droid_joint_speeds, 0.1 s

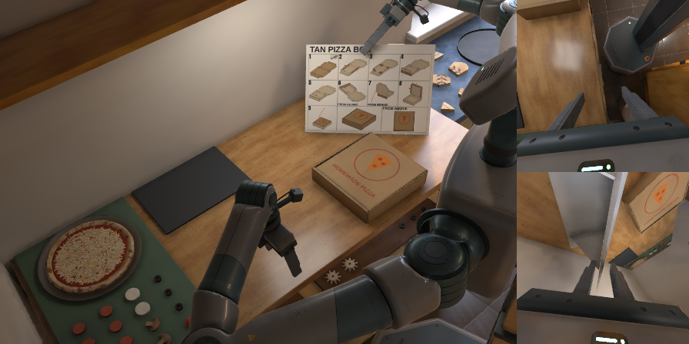R joints 100 80 -104 68 139 -72 -36, 607 -600 250, 41 62 -67, -38 79 49, 34. L joints 83 58 -77 134 -81 88 -34, 424 217 198, -7 -19 -98, -94 34 0, 90. Torso joints 715. Base. Camera -31 844 1279, 44 -55 -71, -83 -55 -9

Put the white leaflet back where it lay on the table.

[-0.02, 0.01, 0.01, 0.03, -0.01, 0.02, 0.01, 0.73, 0.00, 0.00, 0.00, 0.00, 0.00, 0.00, 0.00, 0.30, 0.000, 0.000, 0.000, 0.00]
